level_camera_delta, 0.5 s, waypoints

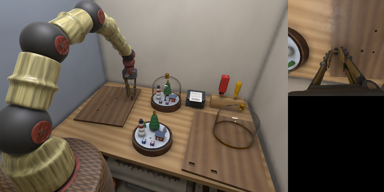R -108 595 970, 0 100 -1, -99 0 12, 29. Base. Camera 668, -2 54 84, 100 3 0

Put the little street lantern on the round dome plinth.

R500501500500500500484 B500500500
